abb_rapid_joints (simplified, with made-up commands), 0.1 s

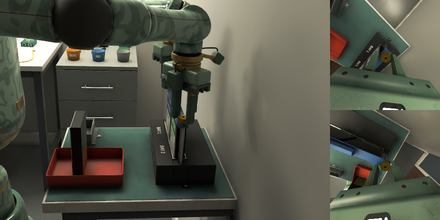R joints 95 22 -100 73 -117 98 -16, 555 -131 1007, 0 -1 -100, 60 -80 0, 35. L joints 81 19 -75 71 113 -118 28, 556 117 1004, 0 2 -100, 88 47 1, 35. Torso joints 381. Base. Camera 417 -915 1356, 11 91 -39, 99 -10 5
T_ROB_R: MoveAbsJ [95.5,22.0,-99.6,73.1,-116.8,97.6,-15.8], v10, fine, tool0;
T_ROB_R: g_MoveTo 35.4;
T_ROB_L: MoveAbsJ [80.8,18.8,-75.0,71.2,113.0,-117.9,27.8], v10, fine, tool0;
T_ROB_L: g_MoveTo 35.2;
Set_torso [381.4];
Set_base [0.0,0.0,0.0];

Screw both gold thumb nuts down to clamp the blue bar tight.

T_ROB_R: MoveAbsJ [97.2,21.4,-102.8,72.8,-113.6,95.4,-45.5], v150, fine, tool0;
T_ROB_L: MoveAbsJ [83.0,19.3,-78.7,70.7,114.6,-114.7,52.7], v150, fine, tool0;
